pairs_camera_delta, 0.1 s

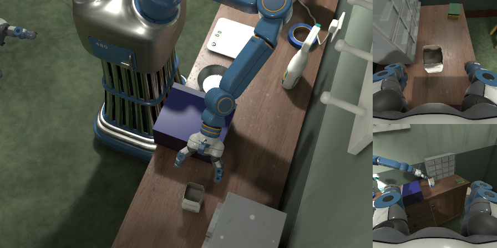R -482 -199 1105, 76 63 -19, -65 75 -14, 115, tips 0 -72 116, 15 70 117, -15 70 117. L 36 137 1202, -27 93 27, -94 -31 12, 103, tips 0 64 116, 3 -62 117, -18 -63 117. Camera 2117, 2 -42 -91

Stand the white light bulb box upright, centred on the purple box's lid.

R: position x=+0 y=+0 z=+0 | L: position x=+10 y=-2 z=+1 rotation rx=-1.3 ry=-0.9 rz=+0.4 grip=+1 thumb thumb_x=+0 thumb_y=+0 thumb_z=+0 index index_x=+8 index_y=+0 index_z=+0 middle middle_x=+2 middle_y=+0 middle_z=+0
